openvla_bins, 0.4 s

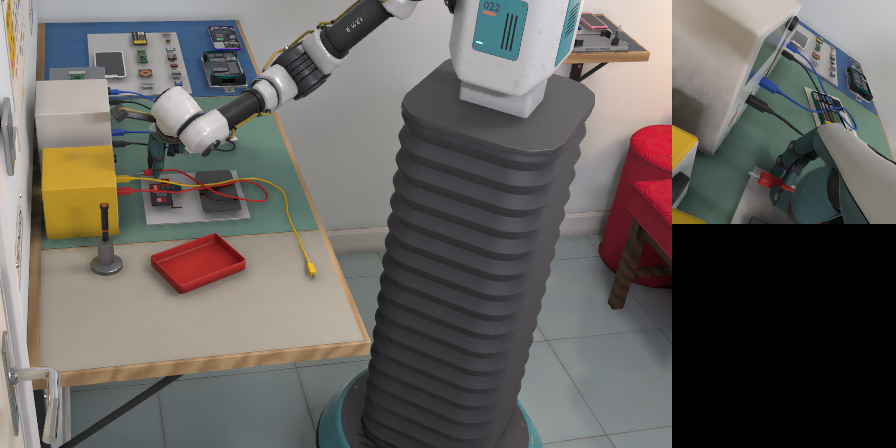R -365 -112 1897, -20 81 55, -18 -58 79, 6, tips 15 37 123, 24 58 125, 6 57 124, -10 41 57, -22 41 52. Base. Camera 1020, 8 -83 -56

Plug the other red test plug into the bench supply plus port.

115 107 129 119 107 147 0 128 128 128 128 127 127 128 128 128 128 129 127 128 128 128 128 128 128
